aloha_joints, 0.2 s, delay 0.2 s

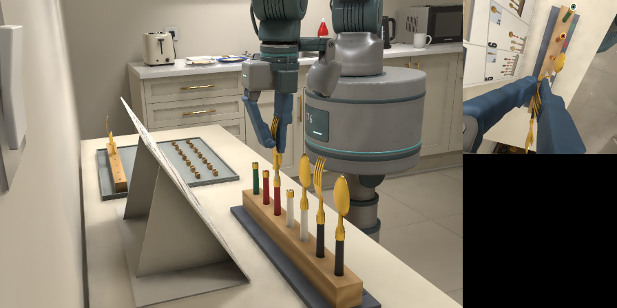R joints -46 46 84 -3 48 -42, 480 459 211, 5 -1 -100, -100 -1 -5, 6. Torso joints 275. Base. Camera 787 1184 444, -28 -91 -30, -95 31 -4
[-0.810, 0.808, 1.466, -0.050, 0.838, -0.738, 0.07, 0.275, 0.000, 0.000, 0.000]

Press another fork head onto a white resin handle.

[-0.846, 0.807, 1.482, -0.043, 0.825, -0.708, 0.00, 0.275, 0.000, 0.000, 0.000]
